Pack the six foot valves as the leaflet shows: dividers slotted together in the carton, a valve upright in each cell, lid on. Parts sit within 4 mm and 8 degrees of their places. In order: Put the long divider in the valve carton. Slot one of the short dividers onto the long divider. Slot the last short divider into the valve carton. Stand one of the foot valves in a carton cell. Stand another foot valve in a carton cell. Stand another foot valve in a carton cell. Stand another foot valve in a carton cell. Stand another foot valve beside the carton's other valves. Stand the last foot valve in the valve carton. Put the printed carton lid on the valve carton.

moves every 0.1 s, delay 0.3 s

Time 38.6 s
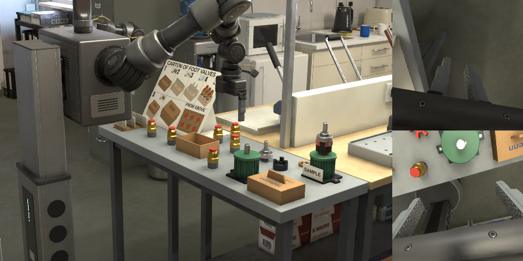C516 R528632735500600500555500416110e521531681 L425664951500600500464500593022e391581902

L499500502500464500500e502498500
L499500502500464500500
L500499503500464500500e505500500
L500500502500464500500
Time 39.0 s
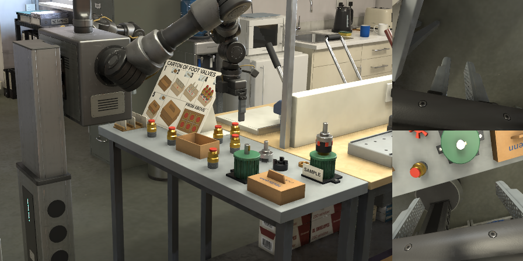C516 R528632735500600500555500416110e521531681 L425663952500600500418500558022e394581901

L500500502500468500500
L499500502500475500500
L499500501500485500500
L500500500500493500500
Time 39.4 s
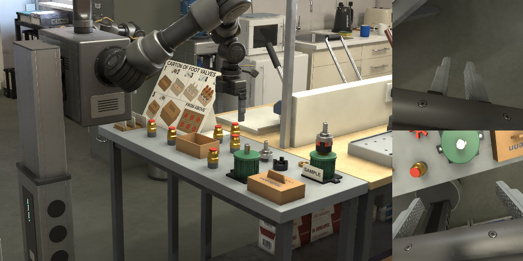C516 R528632735500600500555500416110e521531681 L425663953500600500401500515022e395582901

hold
hold
hold
L501499495500508500500
